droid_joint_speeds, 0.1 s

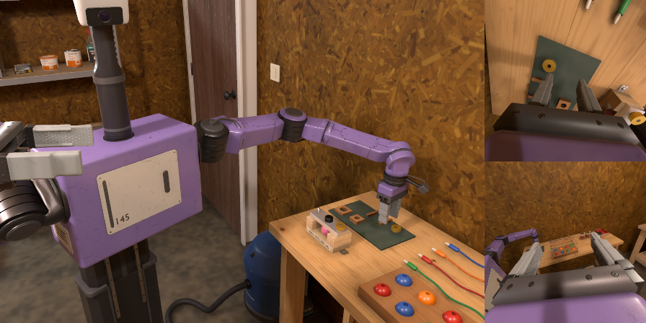R joints 145 98 84 130 127 53 -31, 368 -204 571, 52 85 -7, 85 -52 4, 94. L joints 73 85 93 62 68 92 -58, 410 687 74, 0 -1 -100, -13 -99 1, 46. Torso joints 814. Base. Camera 841 -365 757, -66 63 -42, 70 72 -2

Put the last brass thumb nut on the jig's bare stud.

[0.00, 0.01, 0.00, 0.00, 0.00, 0.00, 0.00, 0.00, 0.01, -0.25, -0.05, -0.49, 0.09, -0.03, 0.47, 0.51, 0.000, 0.000, 0.000, 0.00]
